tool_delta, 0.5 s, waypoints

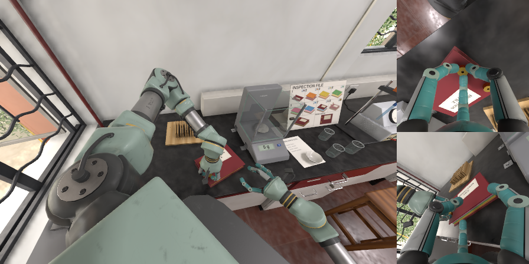R 236 548 299, -57 15 81, 24 97 -1, 69, tips 0 -8 147, 53 28 147, -51 30 147. L 55 606 305, 0 100 0, -98 0 -18, 15, tips 0 14 147, 13 -10 147, -15 -7 146. Base. Head 43 45. Camera 1527, 0 71 70, 100 0 0

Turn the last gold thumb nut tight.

R500500500t500500500i500500500m500500500 L500499500500499476505t500504500i503499500m497499500 B500500500
